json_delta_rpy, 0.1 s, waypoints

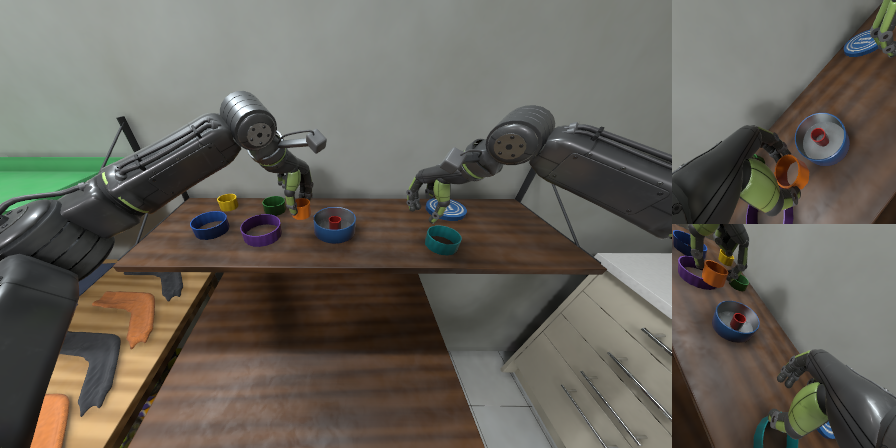R 547 -201 1174, 6 1 -100, 89 45 6, 38, tips 15 20 124, 24 73 125, 6 73 125, -10 41 66, -21 39 60. L 571 86 1180, -1 0 -100, -96 29 1, 39, tips 16 -19 124, 24 -73 125, 6 -72 125, -10 -43 56, -22 -42 51. Base. Head 0 35. Camera 112 -1 1445, 82 0 -58, 0 -100 0

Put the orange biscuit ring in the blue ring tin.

{"right": {"position": {"x": -6.5, "y": -24.2, "z": -3.4}, "rotation": {"roll": 0.0, "pitch": 2.1, "yaw": -0.5}, "thumb": {"thumb_x": -0.1, "thumb_y": 0.1, "thumb_z": 0.0}, "index": {"index_x": 0.0, "index_y": 1.0, "index_z": 0.9}, "middle": {"middle_x": -0.1, "middle_y": -0.7, "middle_z": -0.1}, "ring": {"ring_x": -0.1, "ring_y": -0.8, "ring_z": -0.5}, "little": {"little_x": 0.6, "little_y": -0.1, "little_z": -0.6}}, "left": {"position": {"x": 15.8, "y": -24.7, "z": -7.9}, "rotation": {"roll": 0.1, "pitch": 0.1, "yaw": 2.0}, "grip": 0.25, "thumb": {"thumb_x": 0.9, "thumb_y": -8.8, "thumb_z": -1.1}, "index": {"index_x": -0.5, "index_y": 4.5, "index_z": -0.8}, "middle": {"middle_x": -0.2, "middle_y": 3.8, "middle_z": -1.5}, "ring": {"ring_x": -0.2, "ring_y": 0.6, "ring_z": -0.5}, "little": {"little_x": 0.3, "little_y": 0.0, "little_z": 0.1}}, "base": {"forward": -0.4, "left": -0.3, "turn_left": 0.0}, "head": {"pan": 0.0, "tilt": 0.1}}
